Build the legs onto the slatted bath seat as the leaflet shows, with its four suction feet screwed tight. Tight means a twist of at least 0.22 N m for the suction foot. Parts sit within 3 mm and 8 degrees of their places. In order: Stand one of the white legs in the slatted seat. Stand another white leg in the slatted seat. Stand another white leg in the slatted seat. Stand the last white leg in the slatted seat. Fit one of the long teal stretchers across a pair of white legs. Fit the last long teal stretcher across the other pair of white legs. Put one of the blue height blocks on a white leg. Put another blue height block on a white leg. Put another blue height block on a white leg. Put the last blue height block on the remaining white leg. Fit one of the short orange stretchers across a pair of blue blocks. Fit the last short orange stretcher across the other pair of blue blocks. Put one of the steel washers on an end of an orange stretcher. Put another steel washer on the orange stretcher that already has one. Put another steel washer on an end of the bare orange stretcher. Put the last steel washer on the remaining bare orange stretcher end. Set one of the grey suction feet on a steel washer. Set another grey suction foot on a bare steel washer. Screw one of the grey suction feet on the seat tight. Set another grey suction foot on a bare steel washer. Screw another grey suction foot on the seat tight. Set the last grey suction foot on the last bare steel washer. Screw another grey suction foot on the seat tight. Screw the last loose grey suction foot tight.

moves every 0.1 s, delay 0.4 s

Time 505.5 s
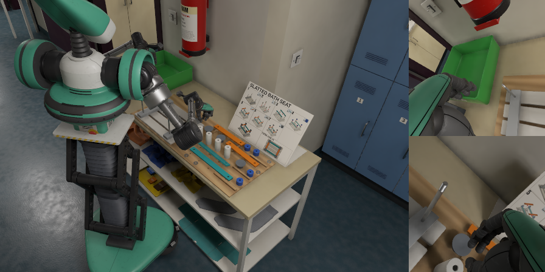C541 R502775606500600501565499576012t515533624i523560625m506561625r490540566l478539559e486717501 L432719644499600499482499402096t515512623i521394624m504394625r487393622l472396602e350700600

R500450501
R500450501
R500453500e513490507
R500462500e512491507
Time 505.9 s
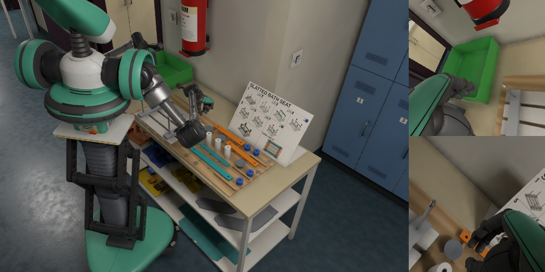C541 R502758606500600501565499576012t515533624i523560625m506561625r490540566l478539559e491714501 L432719644499600499482499402096t515512623i521394624m504394625r487393622l472396602e350700600

R501472500
R500485500
hold
hold
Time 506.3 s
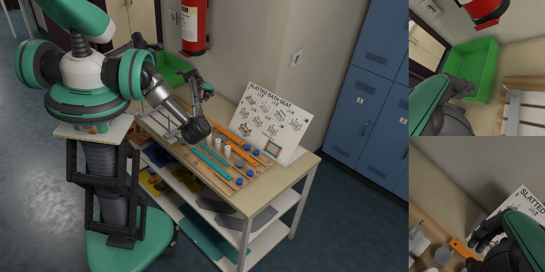C541 R502741606501600501565499576012t515533624i523560625m506561625r490540566l478539559e494711503 L432720644499600499482499402096t515512623i521394624m504394625r487393622l472396602e350700600

hold
R500500500500499500500
R499501499499495500500
R496503498497489501500e498501496
R493504497497481502500e494504495
R492504497497475502500e493504492
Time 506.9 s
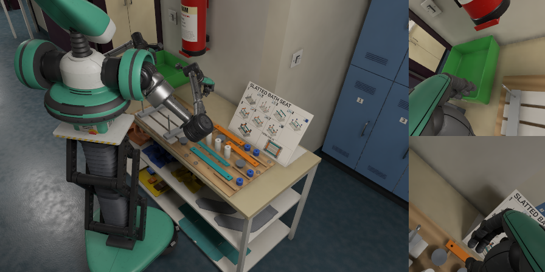C541 R501736606500600500565499576012t515533624i523560625m506561625r490540566l478539559e496709504 L432719644499600499482499402096t515512623i521394624m504394625r487393622l472396602e350700600

R493503496499472502500e494503491
R494500497501473501500e494503491
R495499498503477500500e494503491
R497497499504483499500e496501493
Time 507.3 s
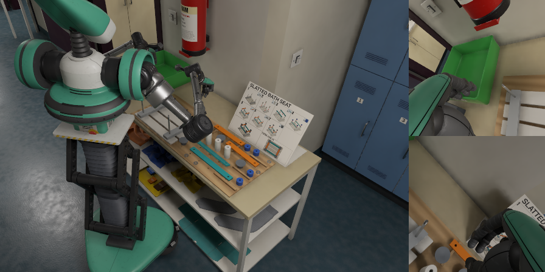C541 R500737605499600497549503587012t515533624i523560625m506561625r490540566l478539559e495710502 L432719644499600499482499402096t515512623i521394624m504394625r487393622l472396602e350700600

R499498499503490500500
hold
R500499500500499500500
hold
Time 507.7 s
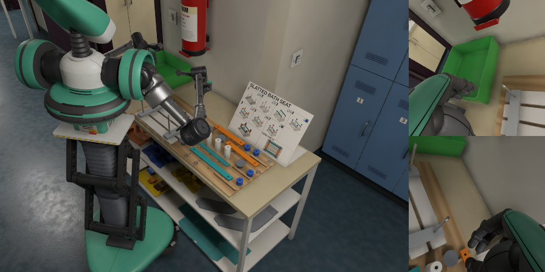C541 R497737604500600498519502598012t515533624i523560625m506561625r490540566l478539559e493711500 L432720644499600499482499402096t515512623i521394624m504394625r487393622l472396602e350700600

hold
R505508495500503500500
R510516488500507500500
R517527480500512500500
